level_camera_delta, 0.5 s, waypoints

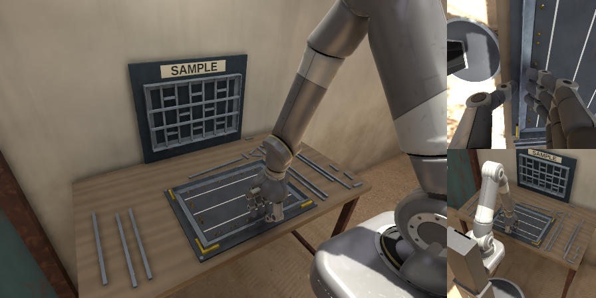R 160 612 577, -3 100 6, -48 -7 87, 14, tips 0 -20 176, 30 17 178, 0 17 178, -30 17 178. Base. Camera 680, 2 53 85, 100 -3 0

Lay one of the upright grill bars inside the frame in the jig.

R500495501493500495500t500500499i500500500m500500500r500499499
